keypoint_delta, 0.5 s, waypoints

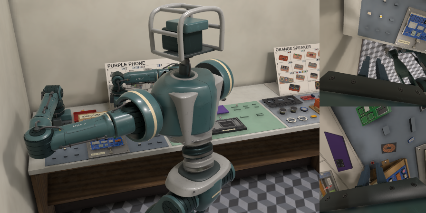R -208 914 1578, -1 100 0, 10 0 -100, 18. L -404 797 1178, 1 100 -1, 96 0 27, 18. Base. Camera 953, 0 48 88, 100 -1 0

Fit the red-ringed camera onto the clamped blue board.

R503528500498499502505500503 L500500500 B500500500
